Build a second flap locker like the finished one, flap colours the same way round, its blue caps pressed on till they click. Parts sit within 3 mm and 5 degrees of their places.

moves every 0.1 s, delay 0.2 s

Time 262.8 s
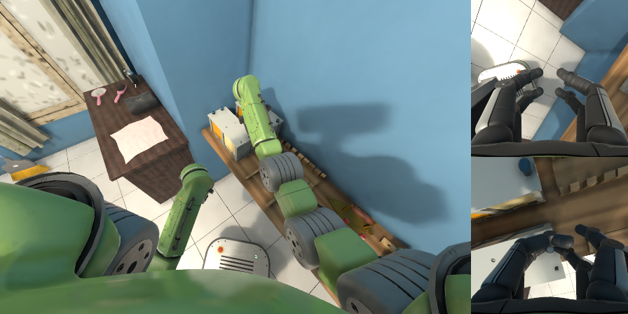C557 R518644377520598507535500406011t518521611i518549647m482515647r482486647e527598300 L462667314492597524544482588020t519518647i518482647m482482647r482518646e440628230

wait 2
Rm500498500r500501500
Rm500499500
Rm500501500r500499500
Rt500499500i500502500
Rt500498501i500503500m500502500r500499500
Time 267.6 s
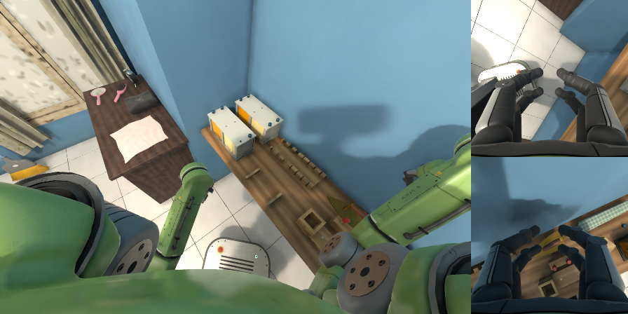C557 R634606284550586508517499402028t518478646i518522647m482522646r482478646e561608246 L461665315492597524544482588020t519518647i518482647m482482647r482518646e439626231

R531498455498505501500e519499494 Le500499500
R531500455498504503500
R530502455499503505500
R529505454499502506500
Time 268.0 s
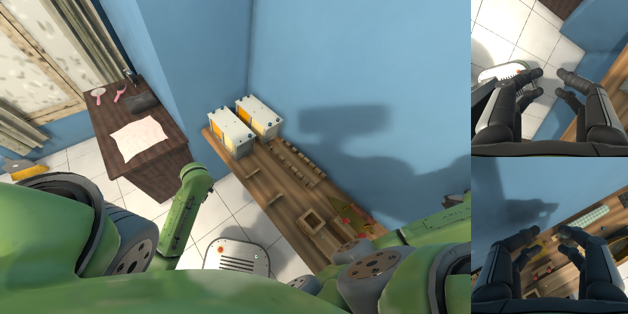C557 R647605264548588502510497401028t518478646i518522647m482522646r482478646e570606243 L461665315492597524544482588020t519518647i518482647m482482647r482518646e439626231

R527509454499501507500
R524513453498501508500
R521517454497500509500
R518523455497499509500
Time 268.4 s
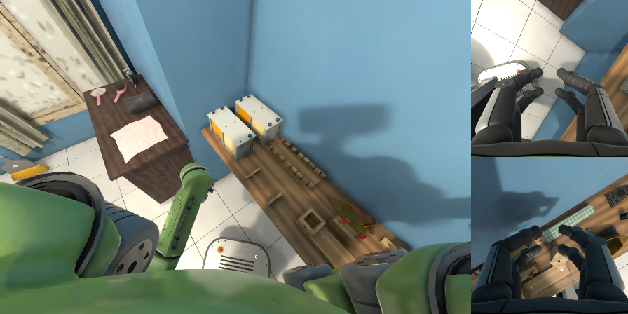C557 R658608247540592501508497400028t518478646i518522647m482522646r482478646e577602239 L461666315492597524544482588020t519518647i518482647m482482647r482518646e439626231

R514529458497499507500
R510534459497500505500e506507487
R506537462497500502500e497508488
R504539465497500499500
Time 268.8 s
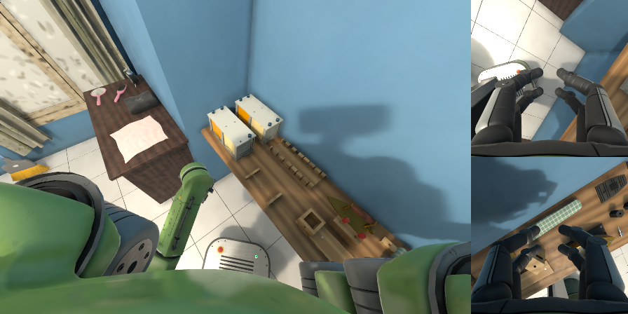C557 R666620225526597497510494401028t518478646i518522647m482522646r482478646e585601231 L461666315492597524544482588020t519518647i518482647m482482647r482518646e439626231

R503542467497501496500
R504544470497501493500
R504547473498500491500
R504548480498500491500
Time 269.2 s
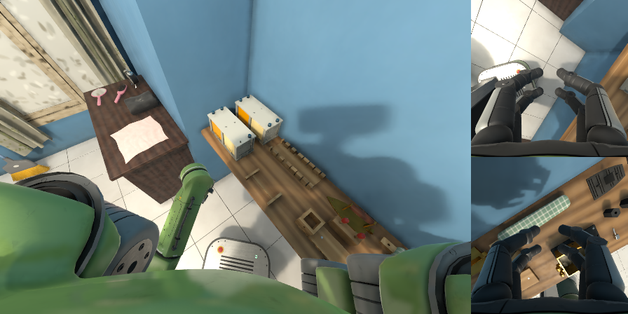C557 R668638209527596493509491401028t518478646i518522647m482522646r482478646e582611227 L461666315492597524544482588020t519518647i518482647m482482647r482518646e439626231

R502546486498501492500
R500536494
R499526499
R499513502
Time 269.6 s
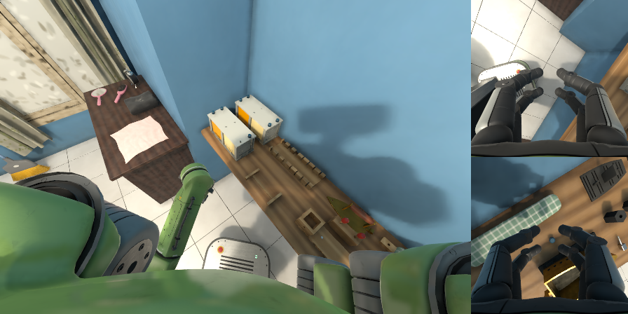C557 R670658200537592491507487401028t518478646i518522647m482522646r482478646e575622226 L461666315492597524544482588020t519518647i518482647m482482647r482518646e439626231

R499504502
hold
hold
hold
